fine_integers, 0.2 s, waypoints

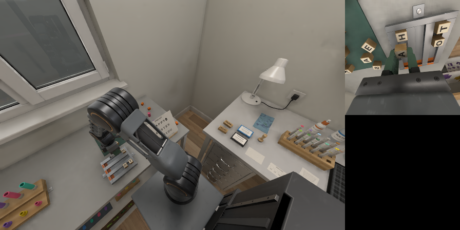R 454 149 65, -10 0 -99, -99 -1 10, 23. Base. Camera -3 113 742, 48 -45 -75, -69 -73 0
45412,14905,6540,21786,-21545,-1096,2315,0,0,0

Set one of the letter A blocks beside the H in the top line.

44774,15388,6330,21593,-21632,-1200,1914,8,0,-1
